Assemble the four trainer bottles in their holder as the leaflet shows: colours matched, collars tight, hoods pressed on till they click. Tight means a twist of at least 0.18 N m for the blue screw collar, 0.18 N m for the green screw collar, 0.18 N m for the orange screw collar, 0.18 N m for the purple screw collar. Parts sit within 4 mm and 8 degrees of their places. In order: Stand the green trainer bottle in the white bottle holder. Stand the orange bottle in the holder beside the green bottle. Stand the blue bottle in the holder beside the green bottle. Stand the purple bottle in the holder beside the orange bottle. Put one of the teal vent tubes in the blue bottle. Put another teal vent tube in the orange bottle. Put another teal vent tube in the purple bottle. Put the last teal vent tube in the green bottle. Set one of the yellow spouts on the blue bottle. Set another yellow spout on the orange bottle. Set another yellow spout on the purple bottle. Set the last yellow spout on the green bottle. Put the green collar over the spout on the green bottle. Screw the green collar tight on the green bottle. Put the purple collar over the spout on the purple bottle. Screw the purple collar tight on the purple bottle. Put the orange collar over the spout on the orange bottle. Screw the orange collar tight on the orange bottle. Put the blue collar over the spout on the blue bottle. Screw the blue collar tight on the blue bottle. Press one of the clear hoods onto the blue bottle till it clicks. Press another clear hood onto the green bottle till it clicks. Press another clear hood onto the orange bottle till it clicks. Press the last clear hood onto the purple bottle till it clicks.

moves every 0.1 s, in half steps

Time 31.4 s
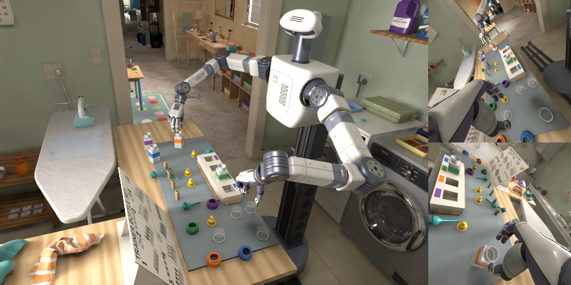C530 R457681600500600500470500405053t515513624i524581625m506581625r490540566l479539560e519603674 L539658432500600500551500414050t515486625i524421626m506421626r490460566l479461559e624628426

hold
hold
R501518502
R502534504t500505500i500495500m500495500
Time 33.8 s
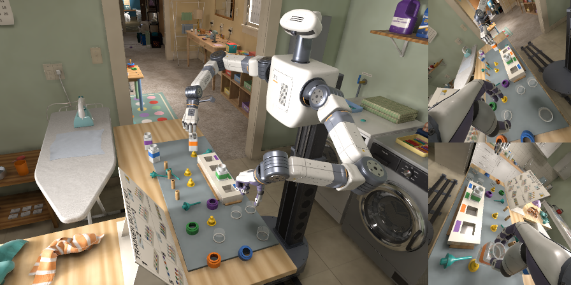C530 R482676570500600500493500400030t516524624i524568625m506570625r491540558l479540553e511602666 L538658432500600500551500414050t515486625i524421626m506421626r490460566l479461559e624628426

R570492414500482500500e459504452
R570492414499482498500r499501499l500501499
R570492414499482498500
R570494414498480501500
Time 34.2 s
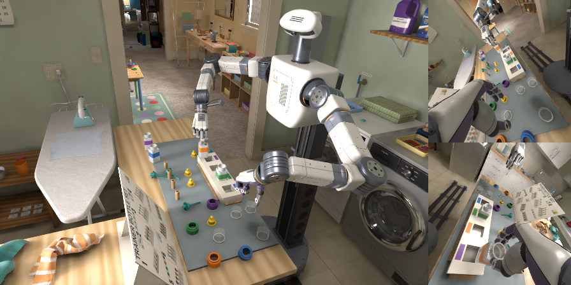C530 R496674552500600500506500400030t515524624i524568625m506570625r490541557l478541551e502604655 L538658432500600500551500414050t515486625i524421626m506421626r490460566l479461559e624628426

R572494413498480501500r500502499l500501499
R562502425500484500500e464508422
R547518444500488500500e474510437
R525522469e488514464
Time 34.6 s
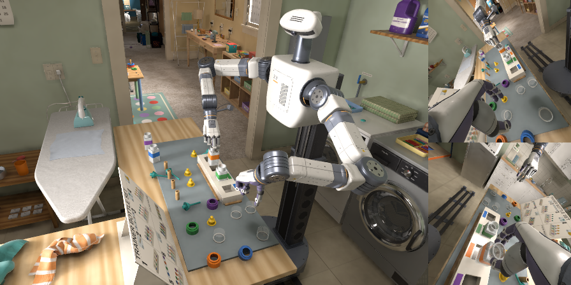C530 R508675537500600500517500401030t516524624i524568625m506570625r490543556l478542551e495606640 L538658432500600500551500414050t515486625i524421626m506421626r490460566l479461559e624628426

R510514488
hold
hold
hold
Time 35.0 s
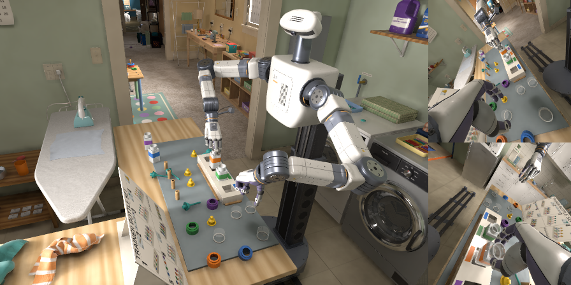C530 R509677536500600500518500402030t516524624i524568625m506570625r490543556l478542550e494608638 L538658433500600500551500414050t515486625i524421626m506421626r490460566l479461559e624628426

hold
R502504499502498499500
R503506501504498498500
R503508501
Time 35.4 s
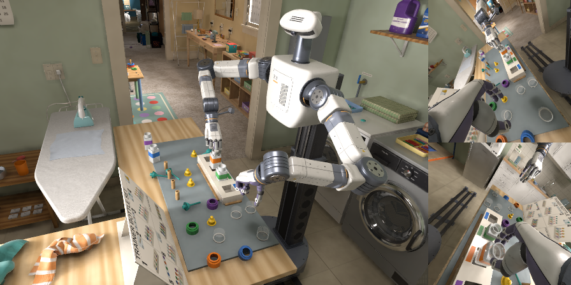C530 R510677536500600501519501402030t516524624i524568625m506570625r490543556l478542550e494608637 L538658432500600500551500414050t515486625i524421626m506421626r490460566l479461559e624628426

R500510500
R500516500
R500522500
R500526500
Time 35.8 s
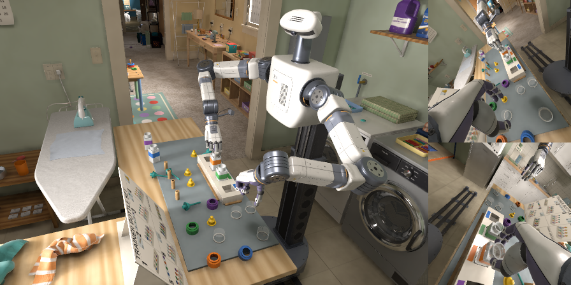C530 R510680536501600501519501402030t516524624i524568625m506570625r490543556l478542550e494610637 L538658432500600500551500414050t515486625i524421626m506421626r490460566l479461559e624628426

R500528500
R500528500
R500526500
R500516500
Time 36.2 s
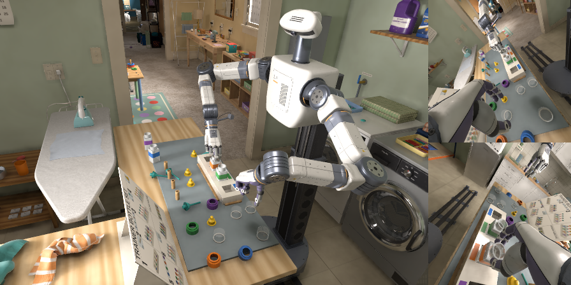C530 R510686536501600501519501402030t516524624i524568625m506570625r490543556l478542550e494613636 L538658432500600500551500414050t515486625i524421626m506421626r490460566l479461559e624628426

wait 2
Rt501511498i499494499m500495499
Rt501500500i500499500m500499500
R501500502t500498500i500502500m500502500
R499494503t500500499i500501500m500501500
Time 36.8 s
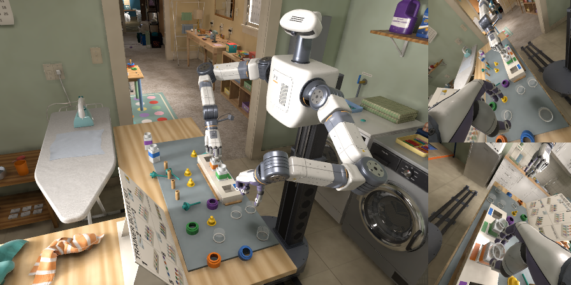C530 R510686536500600501519501402033t516521625i524569626m506571625r490543556l478542550e494613636 L538658432500600500551500414050t515486625i524421626m506421626r490460566l479461559e624628426

R493470504t500499500i500502500m500502500
R482446505t500496500i500504500m500504500
R451446514500502500500t500489500i500512500m500511500r500498504l500498504
R418462525500504500500t500492500i500510500m500508500r500499504l500499503
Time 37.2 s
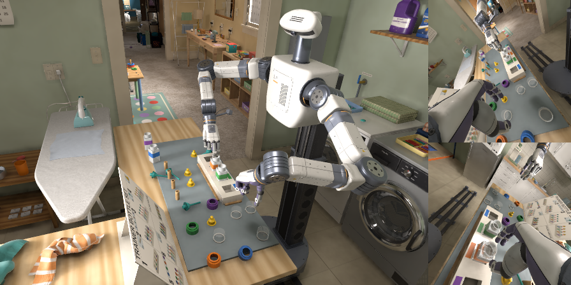C530 R506678537500600501518501402044t516517624i524575626m506576625r490542557l478542551e495608639 L538658432500600500551500414050t515486625i524421626m506421626r490460566l479461559e624628426

R395482532500506500500r500498507l501498505
R390492535499506498500l500499502e508488525
R388498536500506500500r500499505l500500502
R387498534r500500502l500500502
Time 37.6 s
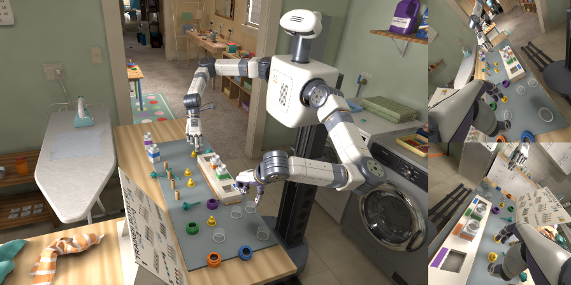C530 R484676544501600501514501401054t515512624i524581626m506581625r490540564l478540556e496606644 L538658432500600500551500414050t515486625i524421626m506421626r490460566l479461559e624628426

R391498534500504500500r500500502
R391498534500504500500
R391498534498506501500l500500502
R389498533499506503500e490502476
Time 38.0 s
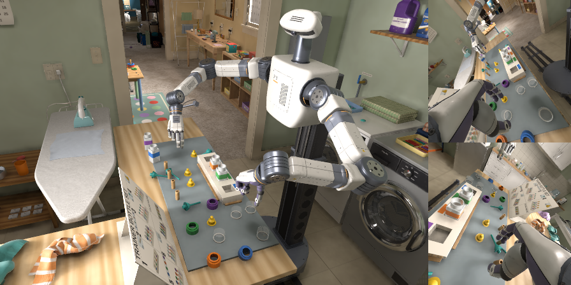C530 R462675551501600500511500401054t515512624i524581626m506581625r490540566l478540558e496608643 L538658432500600500551500414050t515486625i524421626m506421626r490460566l479461559e624628426

R391500534501506502500l501500501
R389498533501504502500
R391500534500504500500l501499501
R395504532500504500500
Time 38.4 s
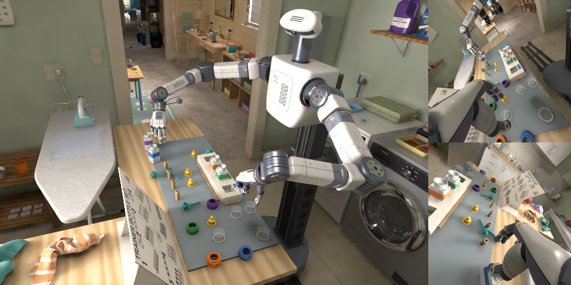C530 R440675558501600500508500400054t515512624i524581626m506581625r490540566l479539559e493610635 L538658432500600500551500414050t515486625i524421626m506421626r490460566l479461559e624628426

R423526525501504502500
R456544514
R483538507501502502500
hold
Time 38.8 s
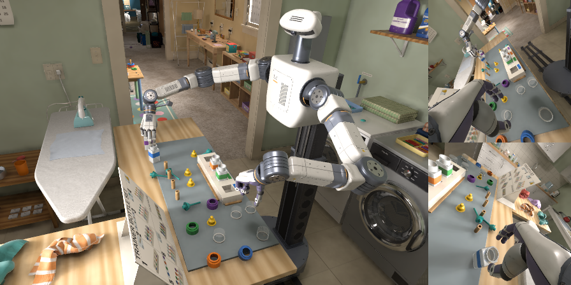C530 R429681561501600500507500400054t515512624i524581626m506581625r490540566l479539560e492615625 L538658432500600500551500414050t515486625i524421626m506421626r490460566l479461559e624628426

hold
hold
R498518501
R496536502501502502500t500505500i500495500m500495500
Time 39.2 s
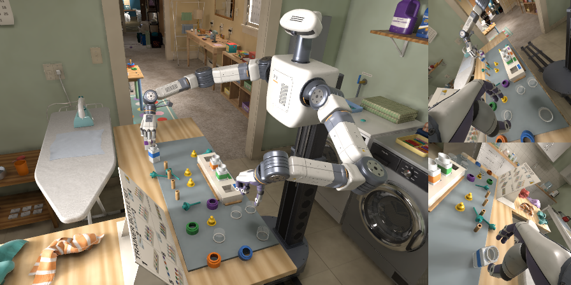C530 R429682562500600500506500400054t515512624i524581626m506581625r490540566l479539560e492615624 L538658432500600500551500414050t515486625i524421626m506421626r490460566l479461559e624628426

R496542502
R496532502t499505500i500495500m500495500
R501520502t499504500i500494500m500495500
Rt500504500i500494500m500495500
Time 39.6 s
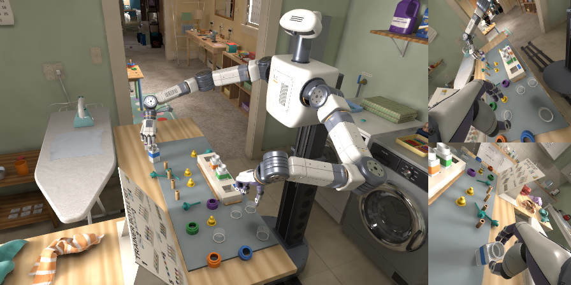C530 R428689562500600500505500400042t515518624i524575626m506575625r490540566l479539560e493619622 L538658432500600500551500414050t515486625i524421626m506421626r490460566l479461559e624628426

R500500500t500504500i500494500m500495500
Rt500504500i500494500m500495500
Rt500504500i500494500m500495500
Rt500501500i500498500m500499500
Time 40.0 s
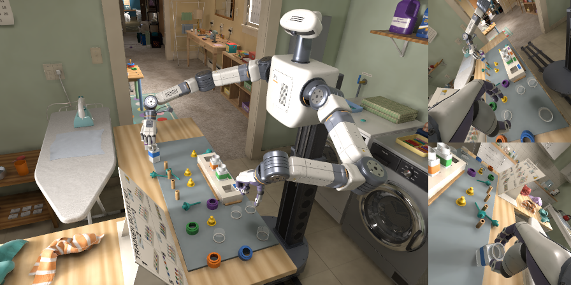C530 R428689562500600500505500400033t515521625i524568626m506569625r490540566l479539560e493619622 L538658432500600500551500414050t515486625i524421626m506421626r490460566l479461559e624628426

Rt501509499i499496499m500497499r500500499l500500499
R502484499t502518496i498492497m500494497r500500497l500500497e495482507
R507452496t502522494i498490497m500491497l501500497
R525430483500502500500i499490497r500500497
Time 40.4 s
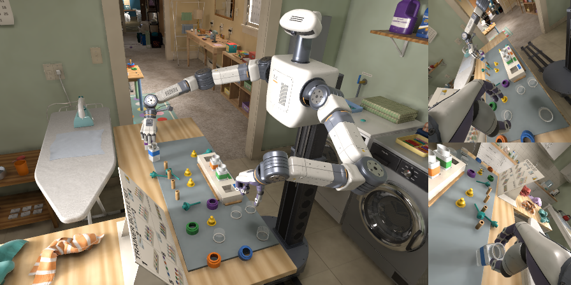C530 R429685561500600500505500400031t515523624i524568625m506569625r490540564l479539557e492616624 L538658432500600500551500414050t515486625i524421626m506421626r490460566l479461559e624628426

R556434464500506500500t501522494i499487497m499489497r500500497l501501497
R580452447500508500500
R594464438500510500500r500500497l500500498
R595472435499510498500r500500497l500500498e502466526
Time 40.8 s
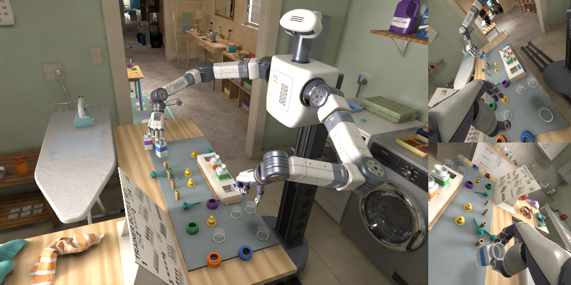C530 R442674552499600501500501400030t514523624i525568626m505569625r490540560l479540554e493609635 L539658432500600500551500414050t515486625i524421626m506421626r490460566l479461559e624628426

R596476434499512498500
R596476437499512498500
R597476436499510498500t503521494r500501498l500501498
R596474434500510500500
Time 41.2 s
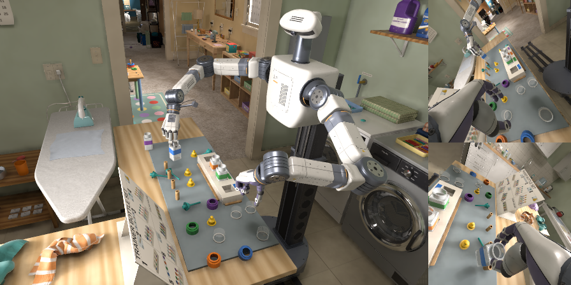C530 R462670539500600501492501400030t514523624i525568626m505568625r490540558l479540552e493602636 L538658432500600500551500414050t515486625i524421626m506421626r490460566l479461559e624628426

R596476434500510500500e489466470
R596476434499512498500r499501499l500501499e488464464
R596476434499512498500e486474456
R596476437499512498500
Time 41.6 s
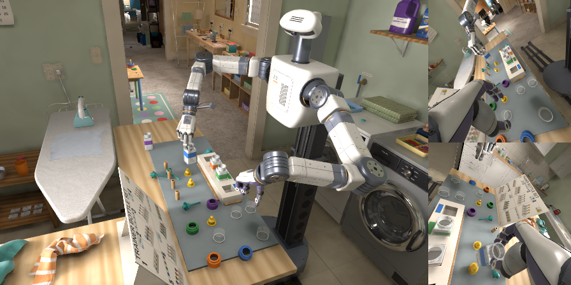C530 R481665526500600501485500401030t515523624i525568626m505568625r490541556l478541551e490596629 L538658432500600500551500414050t515486625i524421626m506421626r490460566l479461559e624628426

R597474436500510500500r500502499
R594476438500510500500
R596476434500512500500
R598478433499512498500
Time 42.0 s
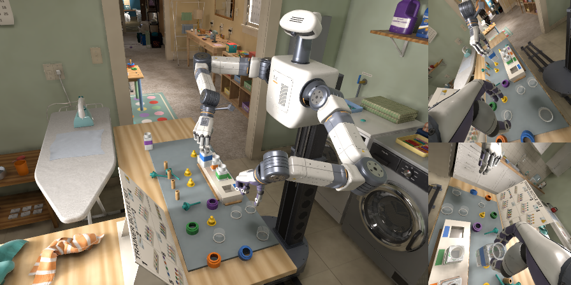C530 R501660513499600501478500403030t515523624i525568626m505568625r490543556l478541551e488595616 L538658432500600499551500414050t515486625i524421626m506421626r490460566l479461559e624628426

R596480434499512498500
R592494438500510500500e504504403
R584520445500510500500e509518405 Le501500502
R567550456e512536424
